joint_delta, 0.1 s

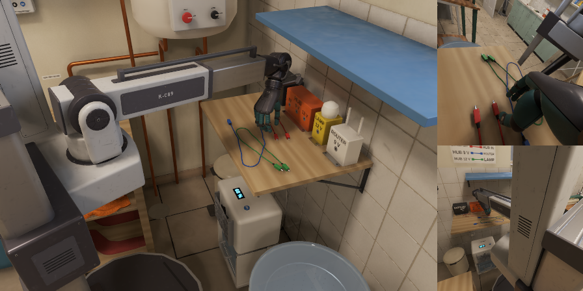R joints 3 85 202 -14 -113 169, 653 -96 55, 15 -14 -98, -98 -16 -13, 34, tips 15 23 122, 21 72 123, 4 72 123, -13 73 120, -28 74 108. Torso joints 699. Base. Camera -157 -789 722, 51 63 -58, 77 -63 -2

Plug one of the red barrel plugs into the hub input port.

R500500500500500501501t500500500i500500500m500500500l500500500 B500500500
